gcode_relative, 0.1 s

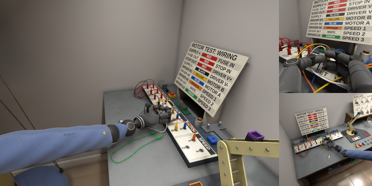R 942 -274 73, 96 28 -4, 28 -96 1, 1, tips 0 -14 159, 15 7 162, -15 12 161. Base. Camera 543 -840 538, 34 81 -47, 92 -39 0

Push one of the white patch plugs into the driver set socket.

G91 G1 X-0.2 Y0.2 Z-0.7 A0.0 B0.0 C0.0 S0.4
